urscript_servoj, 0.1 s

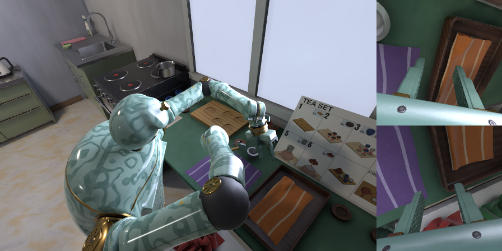R joints 139 -2 -107 106 -110 104 -155, 454 9 885, 28 -28 -92, 63 -67 40, 44. L joints 119 46 -95 104 115 -79 125, 606 153 883, 28 -30 -91, 63 -66 41, 42. Torso joints 150. Base. Camera 392 -385 1519, -13 76 -64, 99 7 -12
servoj([2.4297, -0.0341, -1.8618, 1.8501, -1.9125, 1.8136, -2.7019]) # right
rq_move(152) # right
servoj([2.0726, 0.7965, -1.6554, 1.8083, 2.0096, -1.3766, 2.1776]) # left
rq_move(158) # left
set_torso([0.150])
set_base([0.000, 0.000, 0.0000])

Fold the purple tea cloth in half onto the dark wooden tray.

servoj([2.3653, -0.0159, -1.7674, 1.8808, -1.8861, 1.8068, -2.6387]) # right
rq_move(149) # right
servoj([2.1595, 0.8112, -1.7330, 1.8549, 2.1278, -1.4954, 2.2343]) # left
